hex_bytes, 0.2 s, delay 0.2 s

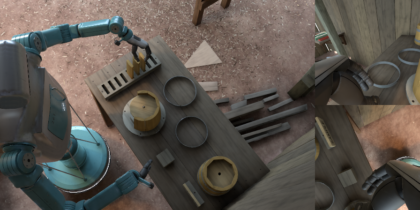R -13 1452 257, 49 42 76, -23 91 -35, 29, tips 15 24 124, 21 69 125, 4 69 125. L -56 1488 812, 8 87 -48, -100 4 -8, 23, tips 16 -28 124, 21 -65 125, 5 -65 125. Base. Camera 1683, 2 94 35, 100 -2 0

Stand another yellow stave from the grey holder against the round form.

800800800800800800B128008008008008008008008008007717EA7C38A38A3675C3C800800800800800800800800800800800800
